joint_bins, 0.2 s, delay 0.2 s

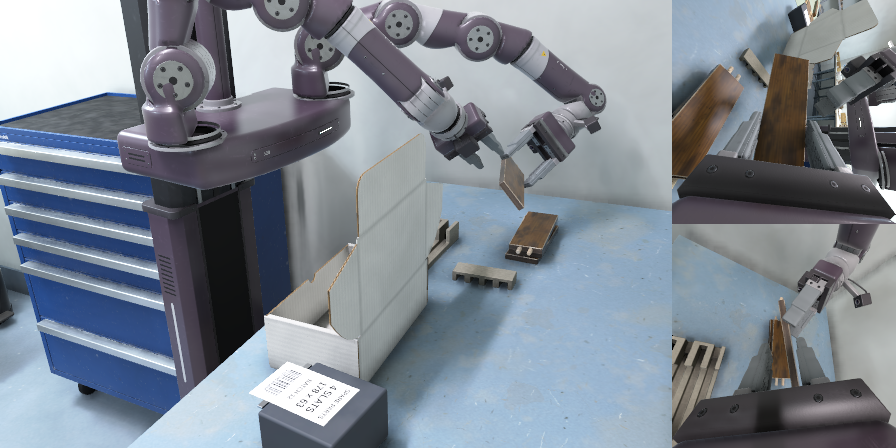R joints -39 7 89 38 -87 -27 -167, 414 228 204, 22 76 -61, 75 27 61, 35. L joints 34 78 13 39 -145 -106 -90, 449 308 158, -28 -85 -44, -58 -21 79, 62. Torso joints 779. Base. Camera 874 -867 571, -55 73 -40, 81 59 -5

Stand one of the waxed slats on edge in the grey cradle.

128 145 120 119 128 126 128 96 128 126 129 130 128 129 127 130 128 128 128 128
